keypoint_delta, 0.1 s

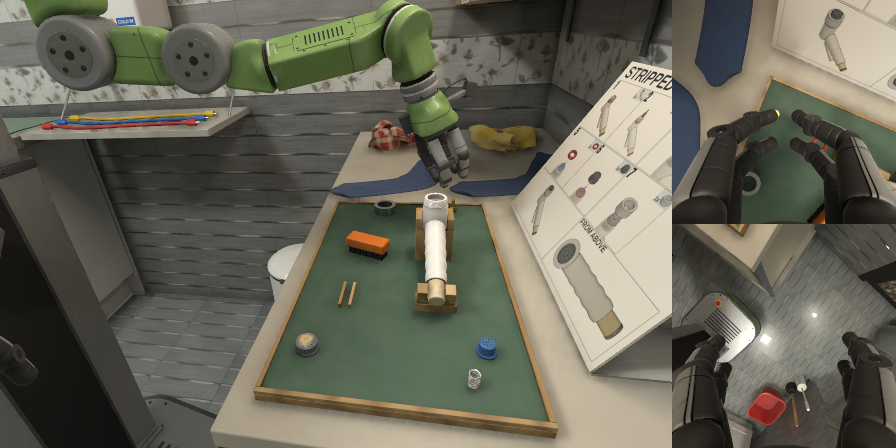R -247 223 136, 13 99 1, 45 -5 -89, 126, tips 18 -74 147, 18 74 147, -18 74 147, -18 -74 147. L 186 260 653, 35 94 2, 17 -5 -98, 15, tips 18 16 146, 18 -15 146, -18 -15 146, -18 15 146. Base. Camera 360, -3 47 88, 100 7 0

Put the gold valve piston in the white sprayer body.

R500500500501500500501500500 L520515512500500496508496506t500500500i500498500m500498500r500502500 B500500500
